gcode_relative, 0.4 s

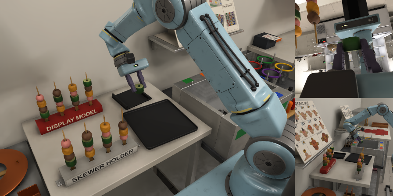R 498 116 227, -65 -1 -76, 0 -100 1, 30. Base. Camera -94 481 669, 67 -47 -57, -57 -82 0

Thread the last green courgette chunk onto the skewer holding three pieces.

G91 G1 X-2.6 Y5.7 Z4.7 A0.0 B0.0 C0.0 S26.2
